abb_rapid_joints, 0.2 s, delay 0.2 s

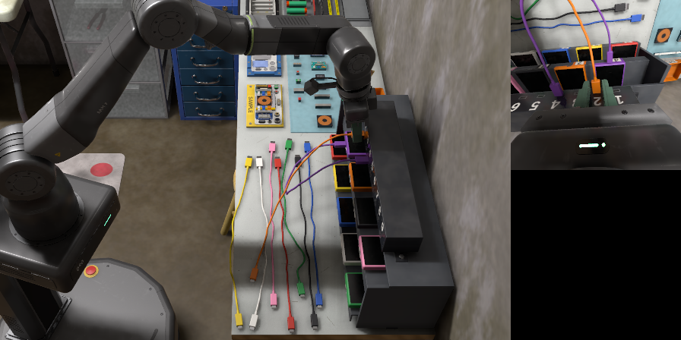R joints -35 54 48 -3 68 17, 673 346 194, 16 6 -99, -32 95 1, 22. Torso joints 485. Camera 757 -610 1158, -21 62 -76, 95 32 0
MoveAbsJ [-35.5,54.1,48.1,-2.6,68.2,17.4], vmax, fine, tool0;
g_MoveTo 21.8;
Set_torso [485.0];

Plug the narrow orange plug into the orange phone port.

MoveAbsJ [-36.2,48.8,50.3,-4.0,71.3,27.5], vmax, fine, tool0;
